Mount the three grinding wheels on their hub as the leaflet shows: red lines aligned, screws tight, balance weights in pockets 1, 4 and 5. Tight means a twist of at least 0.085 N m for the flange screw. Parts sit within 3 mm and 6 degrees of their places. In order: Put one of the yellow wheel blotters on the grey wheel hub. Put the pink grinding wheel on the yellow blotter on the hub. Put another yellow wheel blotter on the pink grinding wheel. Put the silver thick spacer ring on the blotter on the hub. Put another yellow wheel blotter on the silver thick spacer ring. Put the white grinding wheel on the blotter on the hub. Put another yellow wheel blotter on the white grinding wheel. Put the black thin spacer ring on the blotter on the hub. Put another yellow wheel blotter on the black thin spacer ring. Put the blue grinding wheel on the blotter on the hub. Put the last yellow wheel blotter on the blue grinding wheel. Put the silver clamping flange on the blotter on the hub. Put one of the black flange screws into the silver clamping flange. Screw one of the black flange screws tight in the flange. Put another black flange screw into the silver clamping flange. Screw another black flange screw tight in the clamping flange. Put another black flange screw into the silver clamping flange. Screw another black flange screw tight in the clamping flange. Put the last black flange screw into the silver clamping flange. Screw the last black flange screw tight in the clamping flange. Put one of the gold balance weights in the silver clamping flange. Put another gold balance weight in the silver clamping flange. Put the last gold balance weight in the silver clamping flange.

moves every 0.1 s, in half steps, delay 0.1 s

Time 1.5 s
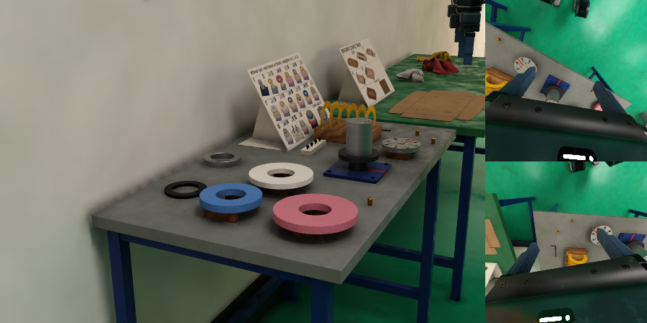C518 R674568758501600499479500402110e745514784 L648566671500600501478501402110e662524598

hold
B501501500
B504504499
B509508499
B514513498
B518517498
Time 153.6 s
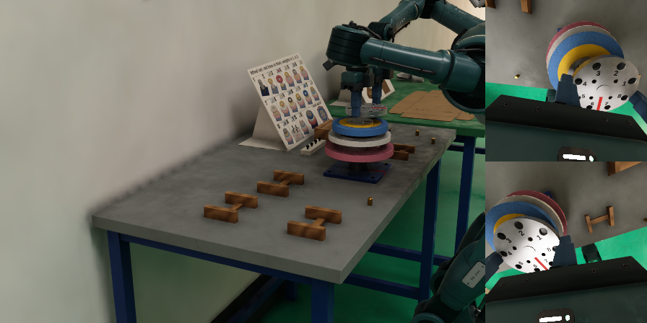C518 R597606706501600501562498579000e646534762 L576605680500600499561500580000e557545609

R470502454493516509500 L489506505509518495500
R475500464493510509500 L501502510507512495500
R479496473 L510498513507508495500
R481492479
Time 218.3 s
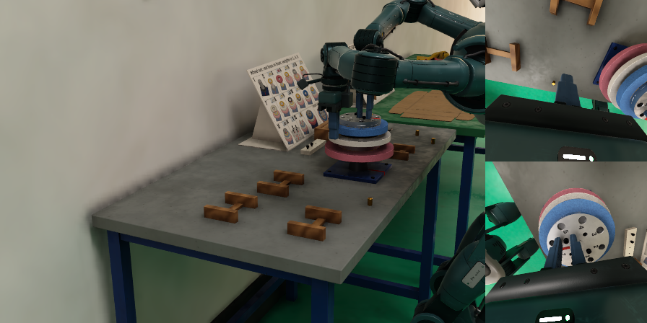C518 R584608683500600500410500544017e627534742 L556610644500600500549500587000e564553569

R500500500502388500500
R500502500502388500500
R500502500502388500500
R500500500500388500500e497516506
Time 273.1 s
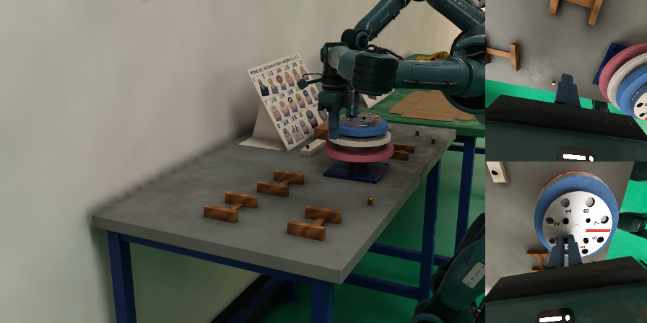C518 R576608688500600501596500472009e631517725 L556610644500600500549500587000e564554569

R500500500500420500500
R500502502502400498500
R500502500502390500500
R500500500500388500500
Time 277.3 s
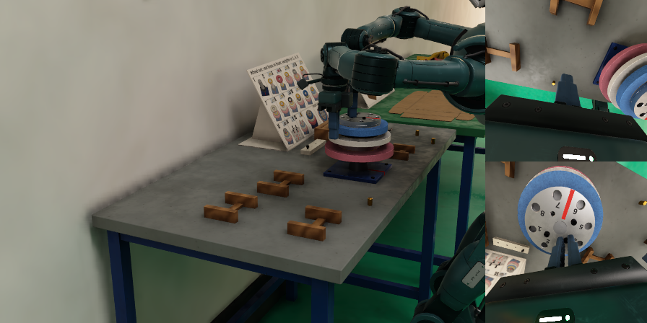C518 R576608687500600500499500400008e625547745 L556610644500600500549500587000e564553569

R500500500500614500500
R500500500498616500500
R500500500498616502500
R500498500500616502500e505476495
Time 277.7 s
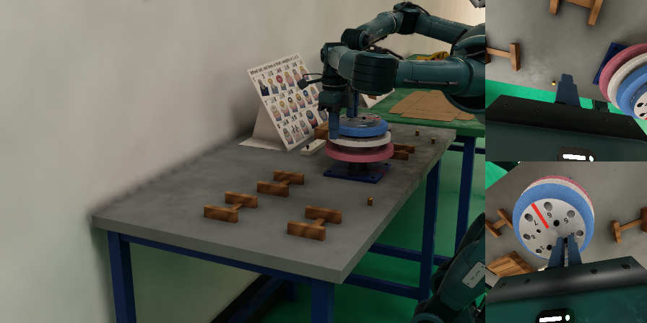C518 R576608687500600500426500433008e625544744 L556610644500600500549500587000e564553569

R500498500500614500500
R500498500498614500500
R500498500498616500500
R500498500500614500500e504474488
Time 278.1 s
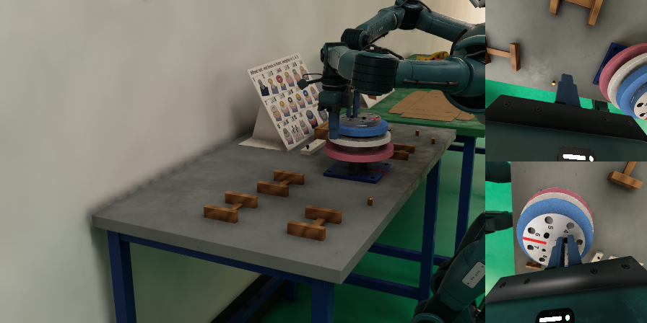C518 R576608687500600500400500510008e626540743 L556610644500600500549500587000e564553569

R500498500500614500500
R500498500500616500500
R500498498500616500500
R500498498500616500500e506470485
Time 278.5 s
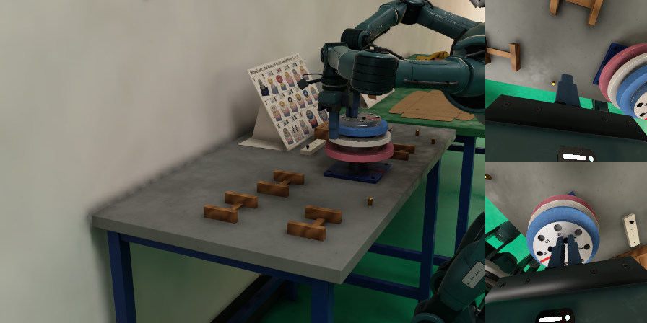C518 R576608687500600500440500580008e626535741 L556610644500600500549500587000e564553569

R500498498500614502500
R500498498500614502500
R500498498498614500500
R500498498498616500500e507470477
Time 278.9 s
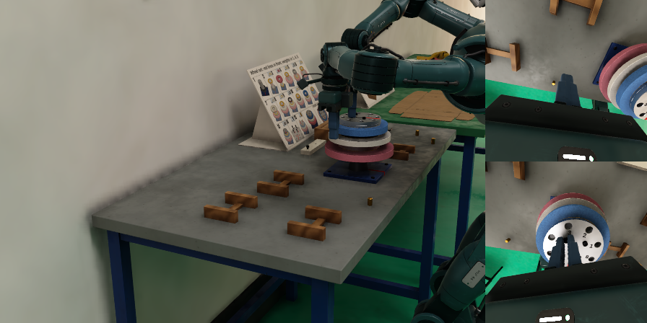C518 R576608687500600501519499598008e627529737 L556610644500600500549500587000e564553569

R500498498498616500500
R500498498498616500500
R500498498498614500500
R500498498500616500500
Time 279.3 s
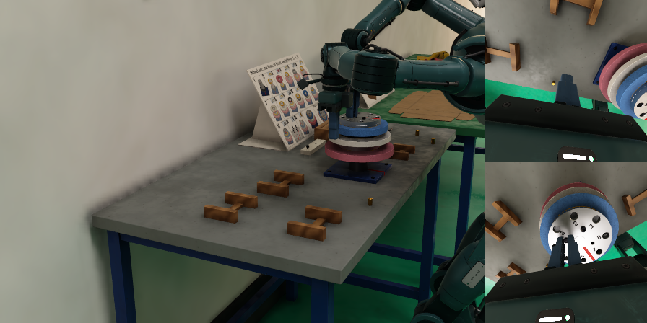C518 R576608687500600500585500552008e629523733 L556610644500600500549500587000e564554569

R500500500500458500500
R500500502
hold
hold
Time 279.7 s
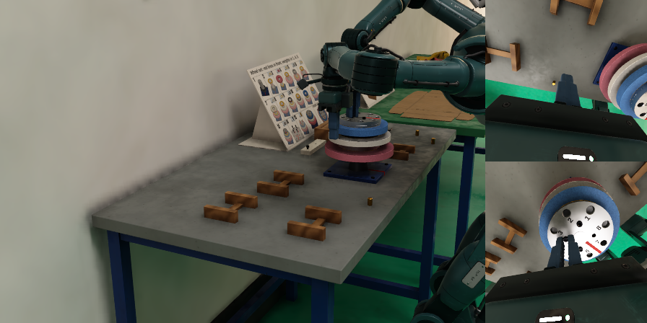C518 R576608687501600500589500546009e629523732 L556610644500600500549500587000e564553569

hold
R498500502502514500500
R498500502502528500500
R500500502500530500500
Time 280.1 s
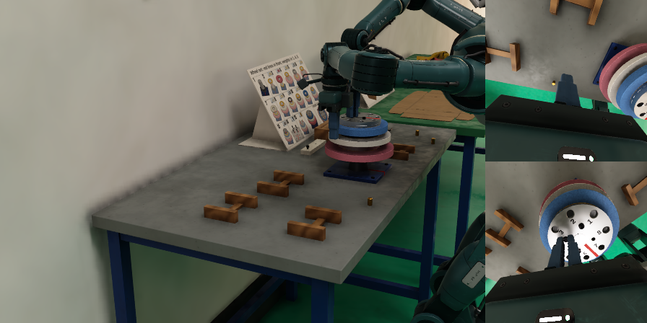C518 R576608687501600500588500548008e629524733 L556610644500600500549500587000e564553569

R500500502500526502500
R500500502500516502500
hold
hold
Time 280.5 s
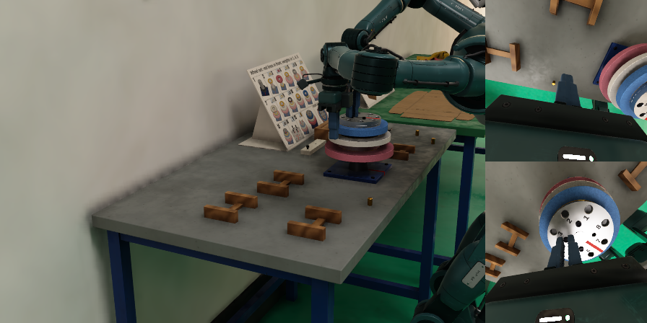C518 R576608687500600500595500532009e629522732 L556610644500600500549500587000e564553569

R500500500500500500510
hold
hold
hold
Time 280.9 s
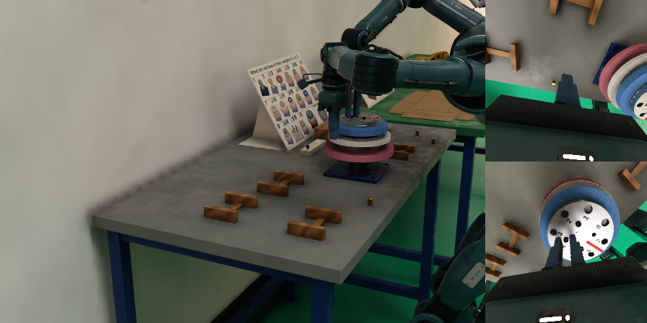C518 R576608687500600500595500531019e629522732 L556610644500600500549500587000e564553569

R500500500
R500494500
R500486502
R494478513500492500500
R486480528500480498500
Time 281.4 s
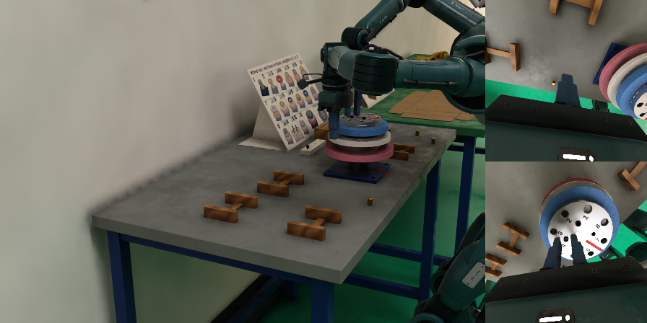C518 R576607687500600500595500532019e630522732 L556610644500600500549500587000e564553569

R473494553500462498500
R462510574500448500500
R458518587502442500500
R458518589502440500503
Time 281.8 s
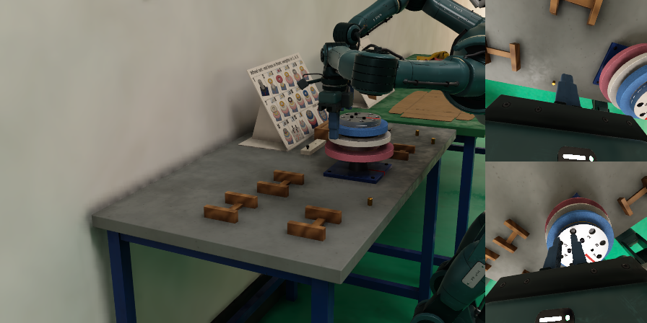C518 R571605697501600500584500554019e630526738 L556610644500600500549500587000e564553569

R458520585502438500500
R459526583500438502500
R459536577500438502500
R464546572502438500500
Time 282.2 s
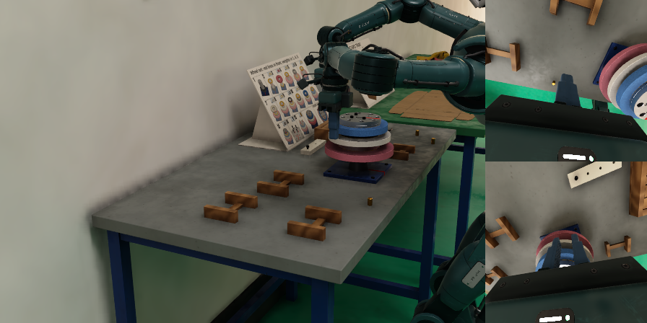C518 R562610715500600500553500585022e629536745 L556610644500600500549500587000e564553569

R467556564502438500500
R470564560502440500500
R472572557502440502500
R475578549502442502500
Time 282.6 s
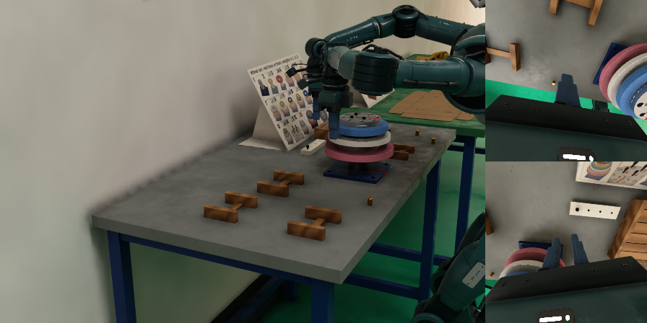C518 R555621729501600500512500599022e626548747 L556610644500600500549500587000e564553569

R479576539502450500500
R484566528502464500500
R492548517500480500500
R497530506500492502500
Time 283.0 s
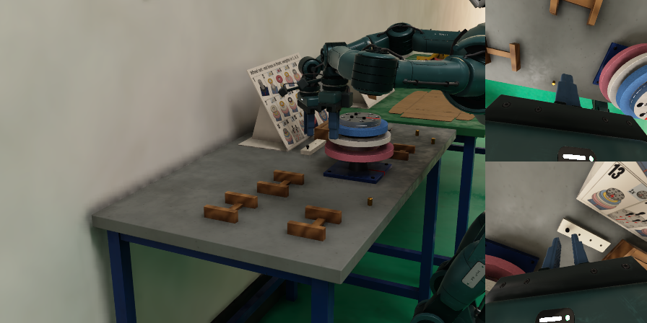C518 R550636738500600500477500597022e622561745 L556610644500600500549500587000e564553569

R498514502
hold
hold
hold
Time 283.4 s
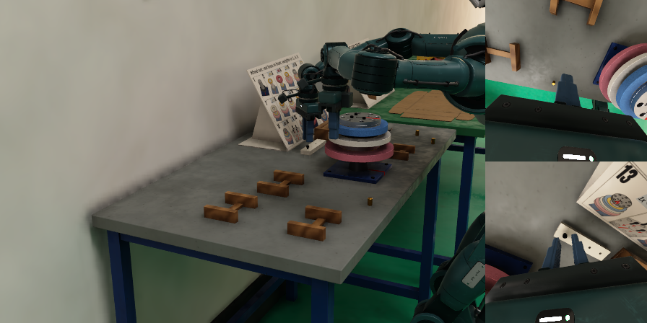C518 R550641739500600500473500596022e622564744 L556610644500600500549500587000e564553569

R500504498
R500510498
R501518496500498498500
R501522496
R501520496
